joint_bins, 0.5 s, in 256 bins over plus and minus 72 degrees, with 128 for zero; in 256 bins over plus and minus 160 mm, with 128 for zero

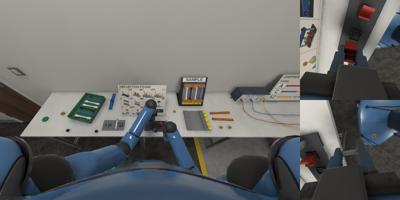R joints -21 -14 115 0 -101 111, 327 -120 84, 0 0 -100, -100 0 0, 38. L joints -30 16 86 0 -102 -54, 472 -8 111, 0 0 -100, -99 -11 0, 26. Torso joints 830. Base. Head 0 54. Camera 104 0 897, 59 0 -81, 0 -100 0

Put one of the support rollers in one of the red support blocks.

128 128 128 128 128 128 1 124 125 121 128 137 122 0 128 128 128 128 128 128
